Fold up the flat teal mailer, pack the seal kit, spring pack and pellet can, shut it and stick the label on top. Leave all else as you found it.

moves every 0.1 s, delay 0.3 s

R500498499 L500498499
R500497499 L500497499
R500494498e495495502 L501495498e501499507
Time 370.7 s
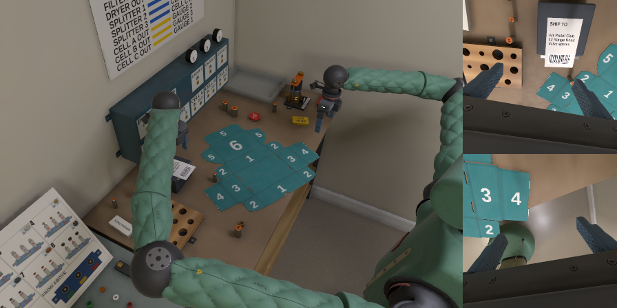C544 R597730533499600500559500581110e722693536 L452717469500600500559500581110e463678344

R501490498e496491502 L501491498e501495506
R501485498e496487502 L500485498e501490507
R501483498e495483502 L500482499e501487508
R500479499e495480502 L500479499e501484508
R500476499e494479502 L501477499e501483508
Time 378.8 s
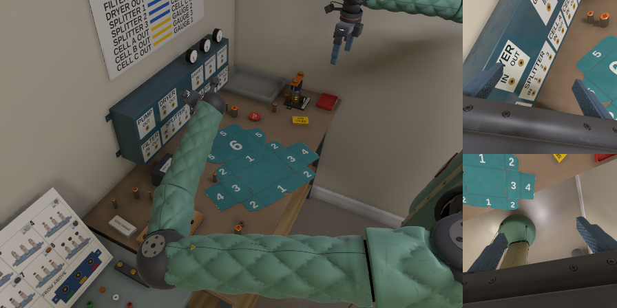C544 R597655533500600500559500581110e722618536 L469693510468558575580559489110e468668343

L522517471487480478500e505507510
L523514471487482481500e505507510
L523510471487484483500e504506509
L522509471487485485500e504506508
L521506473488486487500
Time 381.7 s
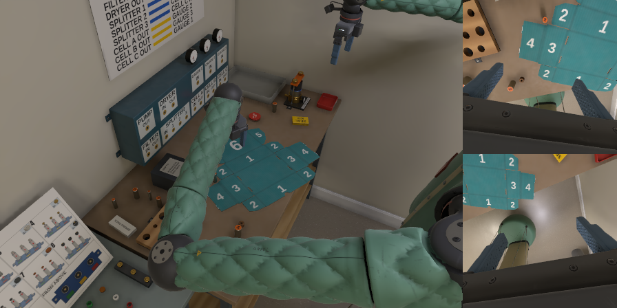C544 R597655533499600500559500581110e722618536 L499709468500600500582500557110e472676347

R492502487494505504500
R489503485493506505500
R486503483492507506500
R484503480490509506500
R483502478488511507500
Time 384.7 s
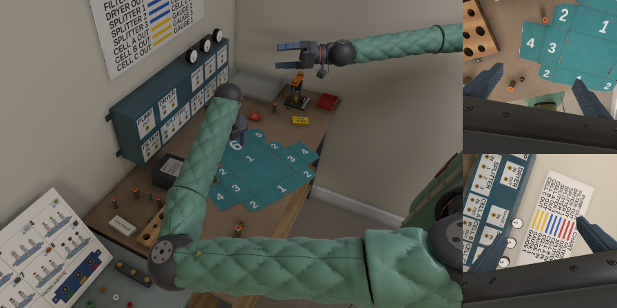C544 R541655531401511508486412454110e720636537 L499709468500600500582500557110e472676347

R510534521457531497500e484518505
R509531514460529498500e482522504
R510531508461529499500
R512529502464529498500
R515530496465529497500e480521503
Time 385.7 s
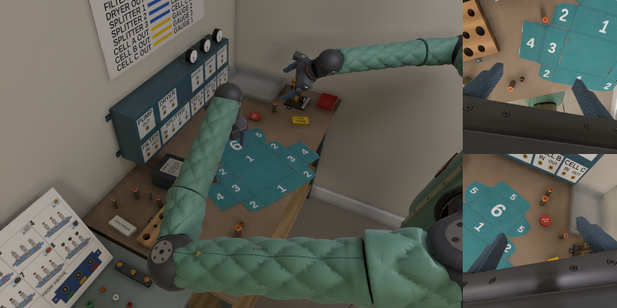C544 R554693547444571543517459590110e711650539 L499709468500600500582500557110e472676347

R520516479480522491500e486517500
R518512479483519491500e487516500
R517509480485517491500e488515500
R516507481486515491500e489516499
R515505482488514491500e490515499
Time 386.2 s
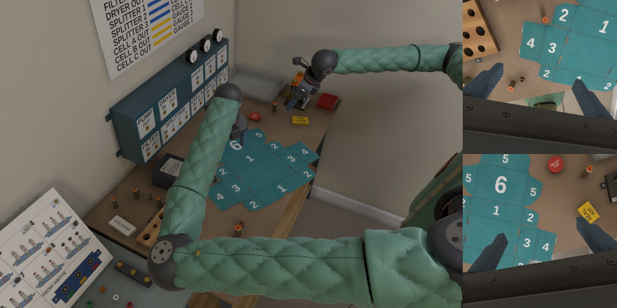C544 R565705537471592526555493583110e706658538 L499709468500600500582500557110e472676347

R514503484490512492500e491513499
R512501486492510493500e491512499
R511500487493508494500e492513498
R509500489495507495500e493509499
R507500491496506495500e492508500
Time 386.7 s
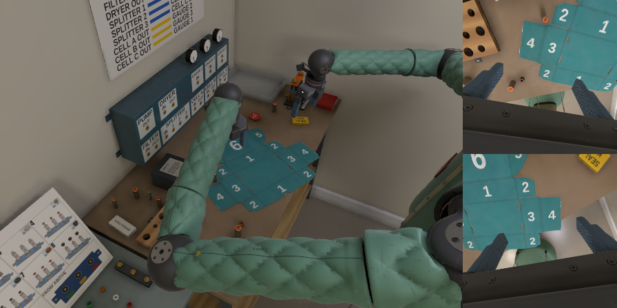C544 R572708528489599510574501568110e703664538 L499709468500600500582500557110e472676347

R505499493497504496500e492508500
R503498495498502498500e494507499
R502498497
hold
hold
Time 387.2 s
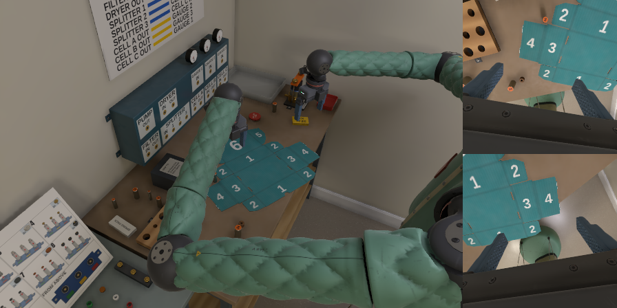C544 R577709523500600500582500557110e701667537 L499709468500600500582500557110e472676347

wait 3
R500497498
R501496497
hold
hold
R500499499
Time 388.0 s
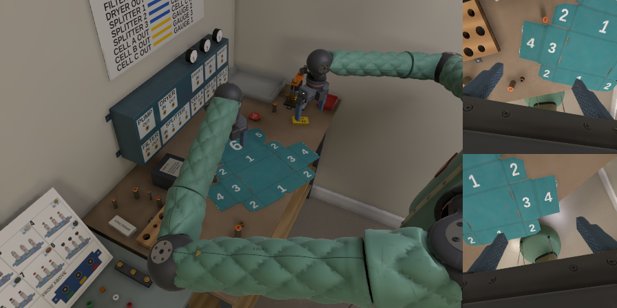C544 R577709523500600500582500557110e702667537 L499709468500600500582500557110e472676347

hold
R497502497500496501460 L501502500500500500460
R493508493501489502460 L502507501500500500460
R488516489501482504460 L503515503500500500460
R484522486501474506465 L505525505500500500460
R482525484501471507500 L506530507500500500460
R481525484502471507500 L506531508501500500460
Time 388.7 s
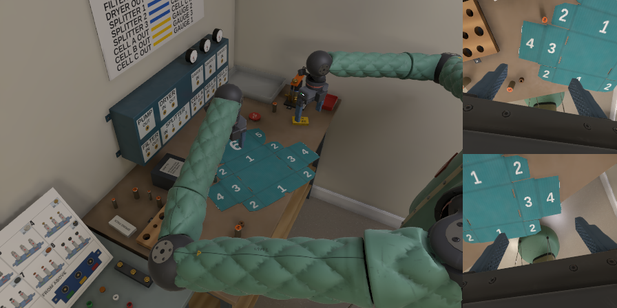C544 R575711521498600500577501563095e701668537 L499710469500600500582500557087e472677347

R481525483502470507500 L506532507501500500471
R481525483501470507500 L506532507
R481525482501470507500 L506531507
R481525483501470507500 L506532508500500501500
R482525483501470507500 L506532507
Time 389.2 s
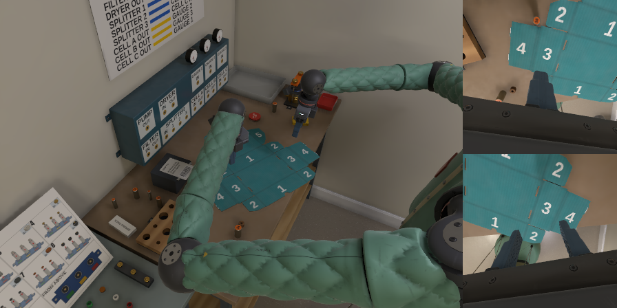C544 R565725514487599498533506594060e697676535 L502727473501600500582500557000e477685350

R482525482501470508500 L506532507e510512511
R482526483502470508500 L504530505
R483525484502471507500e482513497 L503526503
R487527486501477505500 L502523501
R492529490500486503500 L501521500
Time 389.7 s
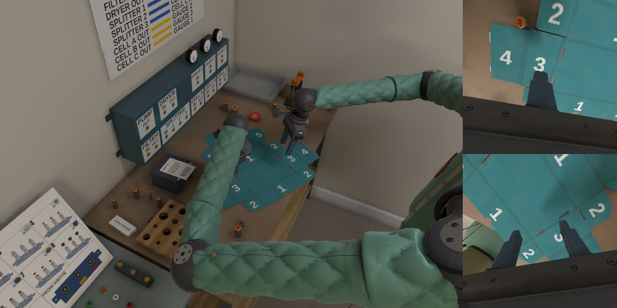C544 R555740505478597489476505597060e691684533 L505746478500600500582500557000e482692353

R496529495500494502500 L501517499
R499524498 L500512498
R501517498 L500509498
R501511499 L500507499
R500506499 L500505499
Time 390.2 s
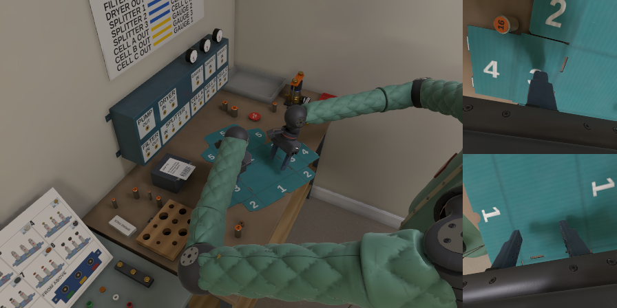C544 R548756500475595482443501582060e686690531 L506759479500600500582500557000e485698354

R500502499
L500500499
hold
hold
R502502502500499499500 L502501499500499500500
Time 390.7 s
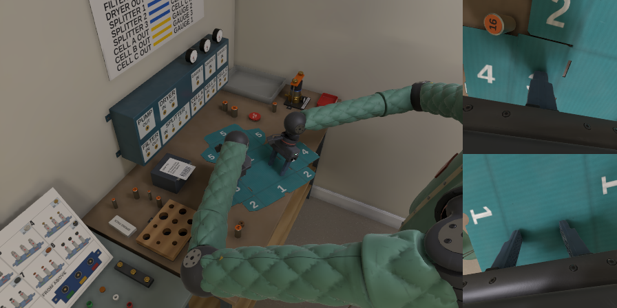C544 R548762500474595482443500582060e685693530 L506763479500600500582500557000e487699354

R503503504500497500500 L505502499500497500500
R504503508500495500500 L509502499500495500500
R504503512500493499500 L511502500500493500500
R503503515500491499500 L512502500500491499500
R502503516500490499500 L513502499500489499500e506507504
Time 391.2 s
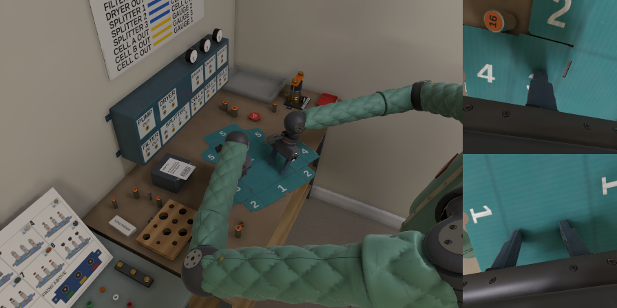C544 R549762501475595481441500580060e686692530 L507763479499600500580501559000e487700354

R500503516501489499500 L513502499500488500500e506507504
R499503516501488499500 L513502499500488500500e508508504
R497503515500488500500 L513502499500488500500e509509504
R496503515500488500500 L513502500500488499500e509509504
R496503514501488499500 L513502500500488499500
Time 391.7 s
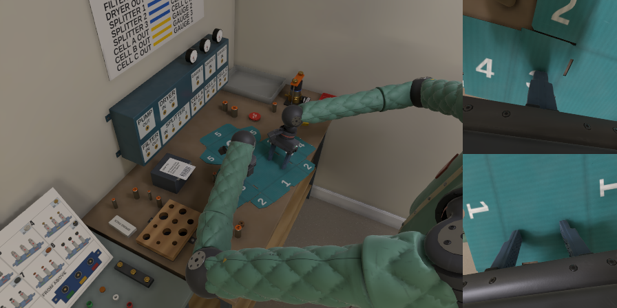C544 R549762509479595477427500568060e685689531 L512763479499600500568500574000e489702355

R496503512501489499500 L511502500500489500500
R496503509500492500500 L509502499500491500500
R498503506500494500500 L507502499500494500500
R499503503 L505502499500497499500
L504501499
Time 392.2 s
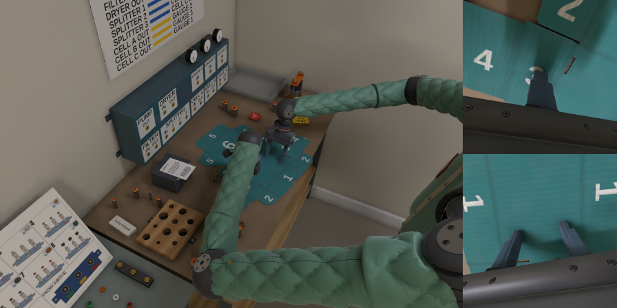C544 R547762516484595473414500551060e681688533 L518763480499600500550500586000e493706356

R500505500 L503496499
R501507499 L502489499
R501508499 L495476499
R502509499 L488468499
R501510499 L475472499
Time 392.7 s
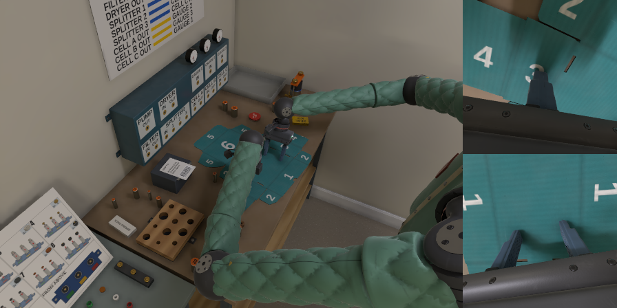C544 R547762518485595472412500547060e679688533 L519763480500600500547500588000e494707356

L465482499500501500500e487483500
L460486499
L461488499
L473492498
L483494499
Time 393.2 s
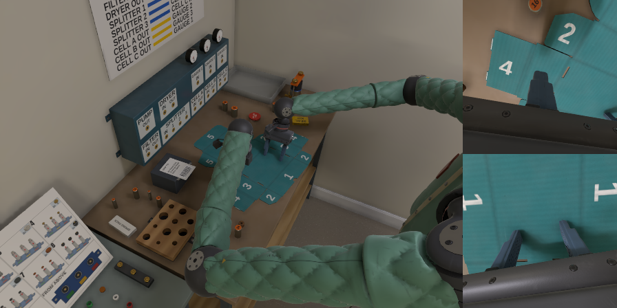C544 R547762518485595472412500547060e679688533 L507750480500600500547500588000e488701355

L493497499
hold
L500499499
hold
hold
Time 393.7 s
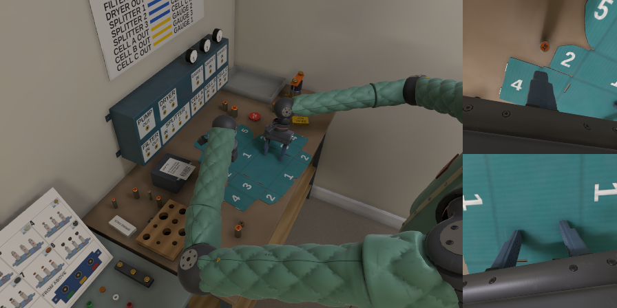C544 R547762518485595472412500547060e679688533 L496747480500600500547500588000e485697354

hold
L500507500500502500500
R501509499 L499515502500505500500
L498524504500507500500
L498529505501509500500
L499526504501508500500
L499519503500505501500e504501508
L500512502500503501500
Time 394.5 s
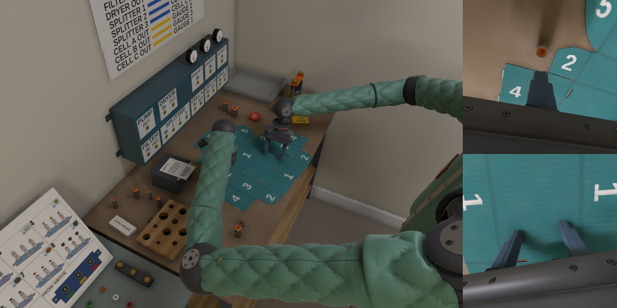C544 R547762518485595472412500547060e679688533 L495754481500600500553500585000e486698355

L501508501
L504503503
L506501506
L505501506
L503500503
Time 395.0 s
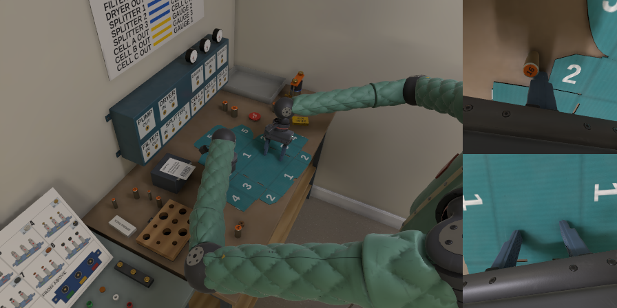C544 R547762518485595472412500547060e679688533 L495764483500600500561500580000e488700357

L503494503
L504487504
L505481505
L507480506
L509482508
